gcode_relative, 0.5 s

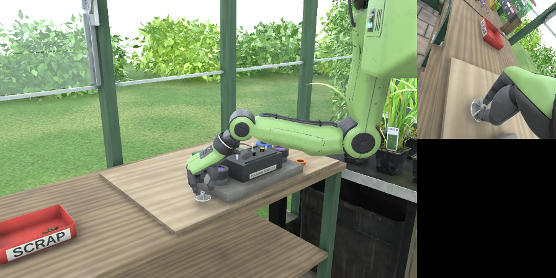R 469 -192 56, 5 -22 -97, 98 22 0, 3, tips 15 32 125, 16 57 126, 6 44 68, -10 40 59. Base. Camera 340 668 486, 12 -94 -31, -99 -12 -2

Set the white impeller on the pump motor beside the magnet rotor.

G91 G1 X43.1 Y-35.0 Z84.3 A-0.2 B0.0 C-7.3 S0.0
M100 (middle) 0.1 0.2 -3.3
M100 (ring) 0.0 1.4 -2.6
